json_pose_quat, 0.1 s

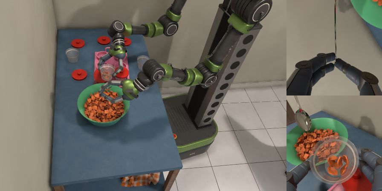R 628 16 925, 63 54 -56, 65 -76 0, 62, tips 0 -40 145, 12 40 146, -12 39 146. L 712 244 1033, 93 -31 -20, 5 65 -76, 0, tips 0 9 144, 12 -5 146, -12 -6 146. Base. Camera 886 944 1839, -31 -59 -75, -93 35 11
{"right": {"position": [0.628, 0.016, 0.925], "rotation": [0.164, -0.828, -0.306, -0.439], "gripper": 0.062, "thumb": [0.000, -0.040, 0.145], "index": [0.012, 0.040, 0.146], "middle": [-0.012, 0.039, 0.146]}, "left": {"position": [0.712, 0.244, 1.033], "rotation": [0.521, -0.216, 0.745, -0.357], "gripper": 0.000, "thumb": [0.000, 0.009, 0.144], "index": [0.012, -0.005, 0.146], "middle": [-0.012, -0.006, 0.146]}, "base": [0.000, 0.000, 0.000]}

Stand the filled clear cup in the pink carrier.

{"right": {"position": [0.625, 0.005, 0.926], "gripper": 0.048, "thumb": [0.000, -0.030, 0.144], "index": [0.012, 0.032, 0.146], "middle": [-0.012, 0.031, 0.146]}, "left": {"position": [0.700, 0.261, 0.968], "rotation": [0.475, -0.310, 0.709, -0.418], "thumb": [0.000, -0.016, 0.129], "index": [0.012, 0.016, 0.134], "middle": [-0.012, 0.018, 0.132]}}
